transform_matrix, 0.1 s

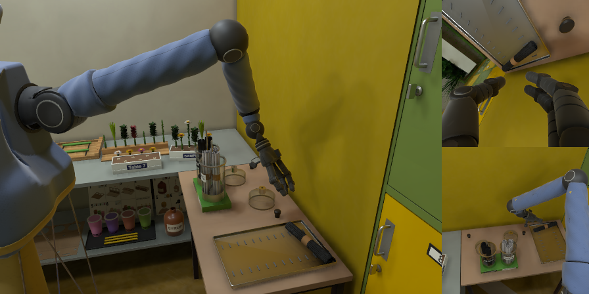R 250 -973 949, -47 -47 -75, 87 -40 -29, 38, tips 0 -31 176, 15 29 178, -15 30 178. Base. Camera -865 -853 1603, 91 10 -39, 11 -99 -2
matrix: 0.168 0.868 -0.467 0.250 0.788 -0.403 -0.465 -0.973 -0.592 -0.290 -0.752 0.949; gripper: 0.038; thumb: 0.000 -0.031 0.176; index: 0.015 0.029 0.178; middle: -0.015 0.030 0.178
base: 0.000 0.000 0.000

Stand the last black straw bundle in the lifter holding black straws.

matrix: 0.373 0.780 -0.502 0.245 0.625 -0.611 -0.485 -0.981 -0.685 -0.133 -0.716 0.910
